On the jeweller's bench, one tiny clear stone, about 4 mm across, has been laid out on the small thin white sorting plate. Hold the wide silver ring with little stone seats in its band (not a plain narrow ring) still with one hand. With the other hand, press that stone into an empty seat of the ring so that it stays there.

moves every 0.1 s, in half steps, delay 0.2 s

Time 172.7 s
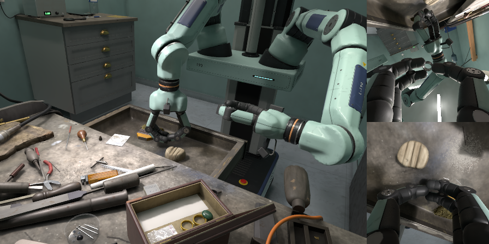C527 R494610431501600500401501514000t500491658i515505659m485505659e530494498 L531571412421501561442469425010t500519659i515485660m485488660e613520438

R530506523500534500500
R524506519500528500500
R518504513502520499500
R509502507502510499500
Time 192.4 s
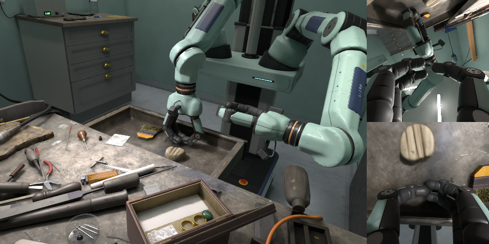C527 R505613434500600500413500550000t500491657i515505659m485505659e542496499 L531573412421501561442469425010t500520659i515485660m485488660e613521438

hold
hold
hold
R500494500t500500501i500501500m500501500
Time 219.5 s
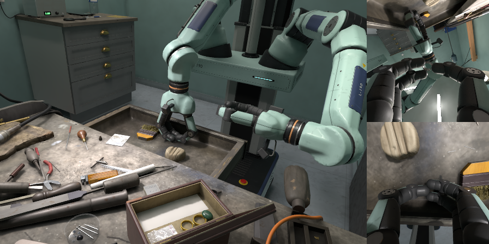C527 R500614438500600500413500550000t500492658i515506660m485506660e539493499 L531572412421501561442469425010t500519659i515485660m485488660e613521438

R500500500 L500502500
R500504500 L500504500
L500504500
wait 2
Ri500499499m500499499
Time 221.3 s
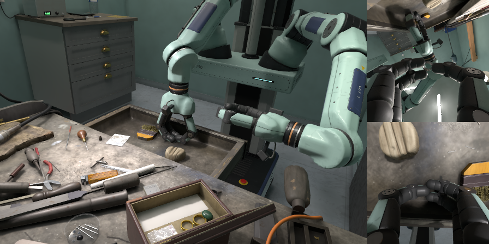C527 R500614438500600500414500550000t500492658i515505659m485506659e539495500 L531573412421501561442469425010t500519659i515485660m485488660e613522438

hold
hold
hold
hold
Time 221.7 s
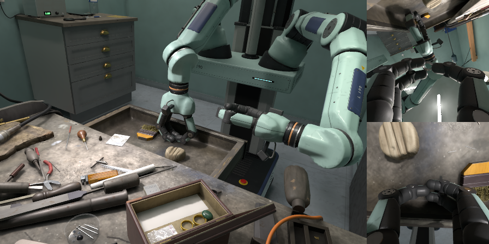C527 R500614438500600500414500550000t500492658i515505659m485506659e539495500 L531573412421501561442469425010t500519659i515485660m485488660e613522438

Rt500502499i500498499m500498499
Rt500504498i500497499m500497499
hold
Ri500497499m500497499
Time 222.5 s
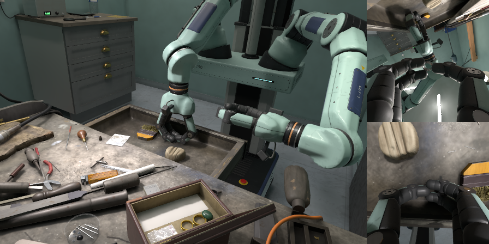C527 R500614438500600500414500550000t500493657i515505659m485505659e539495500 L531573412421501561442469425010t500519659i515485660m485488660e613522438

hold
hold
hold
R502500499 L500496500
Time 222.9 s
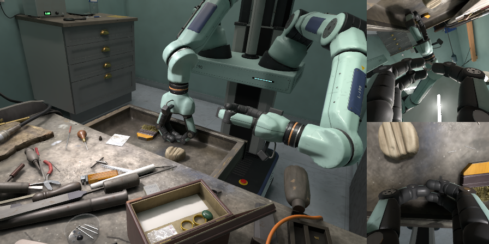C527 R500614438500600500414500550000t500493657i515505659m485505659e539495500 L531573412421501561442469425010t500519659i515485660m485488660e613522438

R502496499e500494500 L500490500e500492500
R502494499i500498499m500498499e499492498 L498490501
Rt500502499i500498499 L499494503
hold
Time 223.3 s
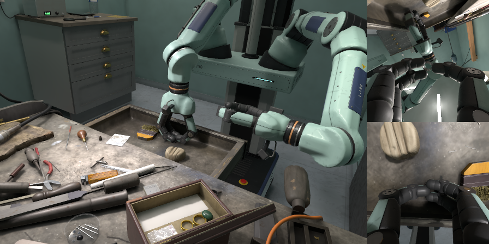C527 R500614438500600500413500550000t500493657i515505659m485505659e539494499 L531572412421501561442469425010t500519659i515485660m485488660e613521438

hold
hold
L500500500
R500498500t500502499i500499499m500499499 L500500500
R500492500t500499500i500501500m500501500 L500494500
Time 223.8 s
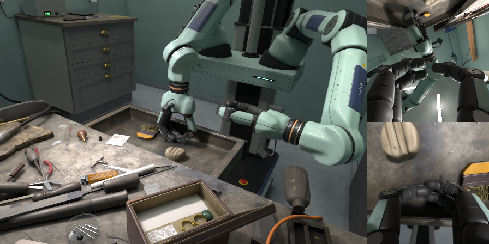C527 R500614438500600500413500550000t500493658i515505659m485505659e539493499 L531572412421501561442469425010t500519659i515485660m485488660e613521438

R500486500e500486500 L500486500e500488500
R500484500t500500501i500499500m500499500e500484500 L500484500
Rt500501500i500499500m500499500
hold
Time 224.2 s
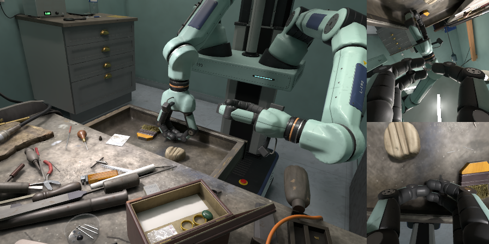C527 R500611438500600500413500550000t500492658i515506659m485506659e539491499 L531569412421501561442469425010t500519659i515485660m485488660e613518438

L500500500
hold
hold
hold
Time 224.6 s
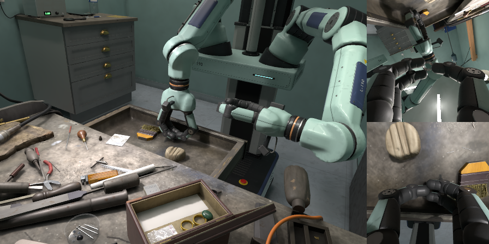C527 R500611438500600500413500550000t500492658i515506660m485506660e539491499 L531569412421501561442469425010t500519659i515485660m485488660e613518438

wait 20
R495500504
R492502507
R489502511
R487502511
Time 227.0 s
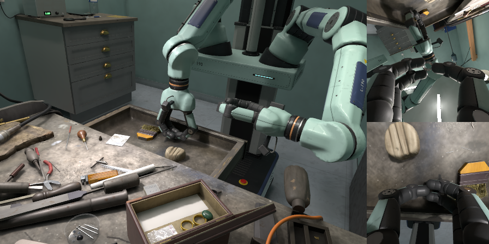C527 R499612439500600500413500550000t500492658i515506660m485506660e539491500 L531570412421501561442469425010t500519659i515485660m485488660e613518438

R488502509
R492502507
hold
hold
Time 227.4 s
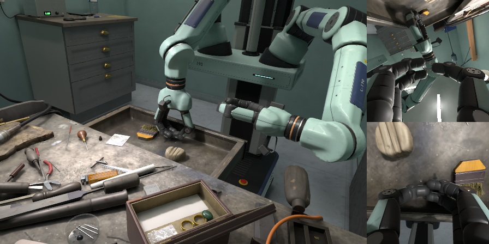C527 R497612441500600500413500550000t500492658i515506660m485506660e537490500 L531570412421501561442469425010t500519659i515485660m485488660e613518438

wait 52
R499500498500492500500
R499502496500484500500
R499502496500476500500
R498500494500472500500
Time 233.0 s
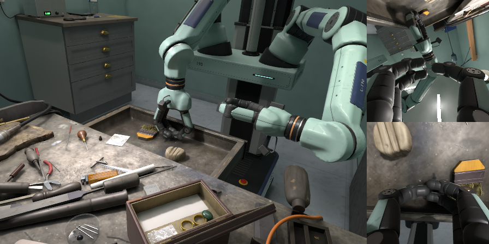C527 R497612440500600500411500545000t500492658i515506660m485506660e536490500 L531569412421501561442469425010t500519659i515485660m485488660e613518438

R500500494500470500500
R498500494500470500500
R498500494500470500500
R498500494500472500500
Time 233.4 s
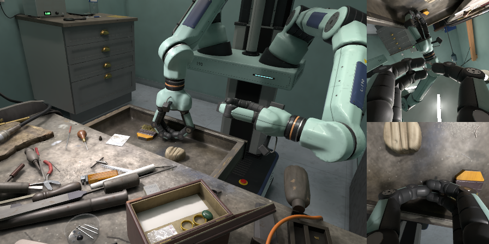C527 R497612439500600500404500528000t500492658i515506660m485506660e533490500 L531570412421501561442469425010t500519659i515485660m485488660e613518438

R499500496500478500500
R499500496499484498500
R499500498
R500500500500498500500
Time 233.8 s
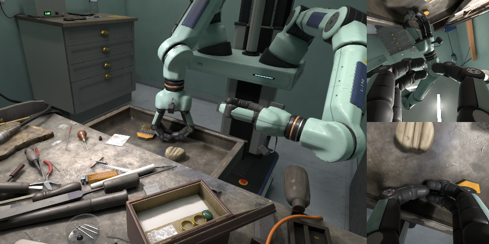C527 R496612438501600501400501508000t500492658i515506660m485506660e531489500 L531569412421501561442469425010t500519659i515485660m485488660e613518438

hold
hold
hold
hold
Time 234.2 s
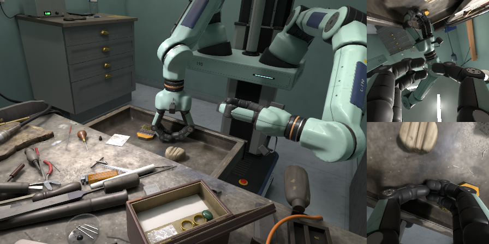C527 R496612438501600501400501507000t500492658i515506660m485506660e531489500 L531570412421501561442469425010t500519659i515485660m485488660e613518438

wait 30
R506500498t500500499i500501500m500500499
R511500496t500497500i500503500m500503500
R514500497t500494500i500506500m500507500
R512500498t500493501i500507501m500507501
R507502497
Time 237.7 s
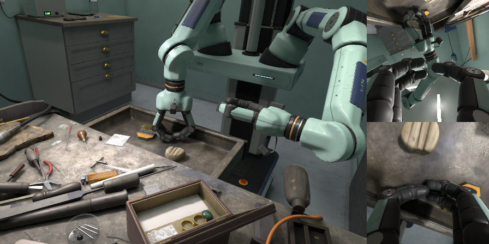C527 R498613437501600501400501507000t500489658i515508660m485509659e532490499 L531570412421501561442469425010t500519659i515485660m485488660e613518438

R504502499i500503500
hold
Rm500501500
hold
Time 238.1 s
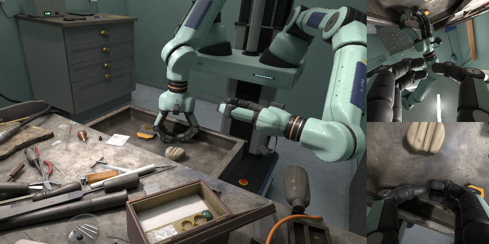C527 R499613437501600501400501507006t500485659i515514660m485514660e532490499 L531569412421501561442469425010t500519659i515485660m485488660e613518438

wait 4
R500502500 L500502500
R500510500e506510498 L500508500e500510500
R500514500e506516500 L500514500e500514500
R500510500 L500510500
hold
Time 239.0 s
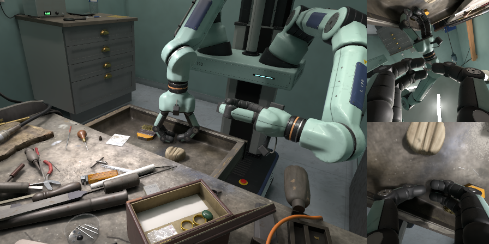C527 R499614437501600500400500507006t500485658i515513660m485514660e533492499 L531571412421501561442469425010t500519659i515485660m485488660e613520438

hold
Ri500501501
Rm500501501
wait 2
R500508500 L500502500
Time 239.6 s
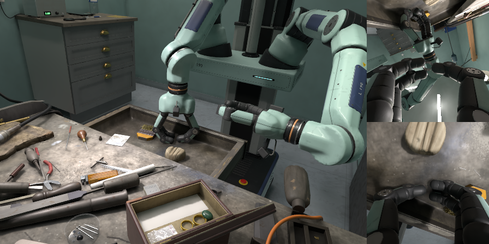C527 R499614437500600500400500507006t500485658i515513659m485514660e533492499 L531572412421501561442469425010t500519659i515485660m485488660e613520438

hold
Ri500501502
Rt500499501i500502502
hold
Rm500502502
hold
Ri500501502m500501502
Rt500504501i500497501m500497501
Ri500496501m500496501
Rt500505500i500495500m500495500
Rt500504500i500495500m500495500
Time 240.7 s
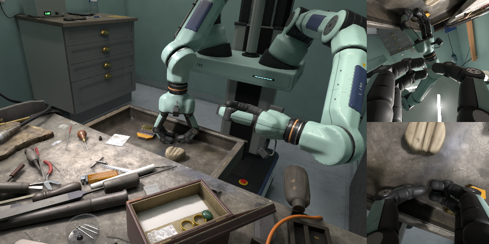C527 R499614437500600500400500507000t500488658i515510660m485510660e533492499 L531572412421501561442469425010t500519659i515485660m485488660e613521438

Rt500500499i500499500m500499500
Rt500502498i500498499m500498499
Rt500505497i500496498m500496498
hold
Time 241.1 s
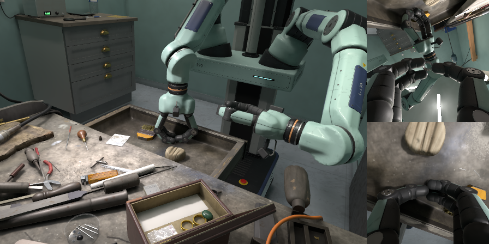C527 R499615437500600500400500507000t500490657i515507659m485507659e533492499 L531572412421501561442469425010t500519659i515485660m485488660e613521438

hold
hold
Rt500503499
hold
hold
hold
Rm500497499
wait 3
R503506501e500504500 L500502500e500504500
R503508501e498506501 L500504500
Re500506500
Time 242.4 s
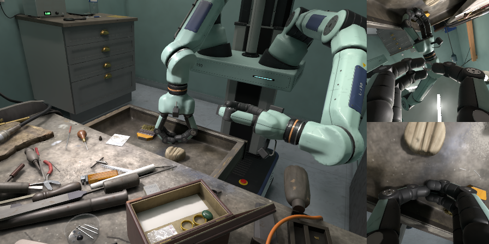C527 R499615437500600500400500507000t500493656i515505658m485505658e533492499 L531572412421501561442469425010t500519659i515485660m485488660e613521438

hold
Ri500497500
hold
hold
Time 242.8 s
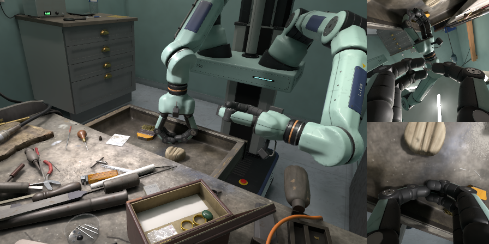C527 R499615437500600500400500507000t500493656i515505658m485505658e533492499 L531572412421501561442469425010t500519659i515485660m485488660e613521438

R501506502 L500498500
R501500502e500496500 L500492500m500501500e500494500
R503494501e501490497 L500488500e498490501
Rt500504498
Rm500497499
hold
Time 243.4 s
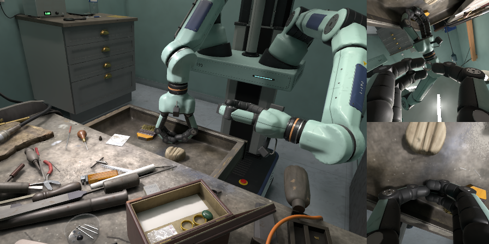C527 R499614437501600500400501507000t500493657i515505659m485505658e533491499 L531570412421501561442469425010t500519658i515485660m485488660e613519438

hold
hold
hold
hold
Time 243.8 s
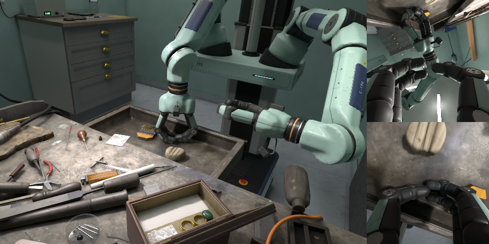C527 R499614437501600501400501507000t500493657i515505659m485505659e533491499 L531571412421501561442469425010t500519658i515485660m485488660e613519438

R498496501t500500501i500499500m500500501 L500496500
R498490501t500499501i500501501e501490502 L500488500e500490500
R501486502e500486500 L498486501
L498492501
R500498500
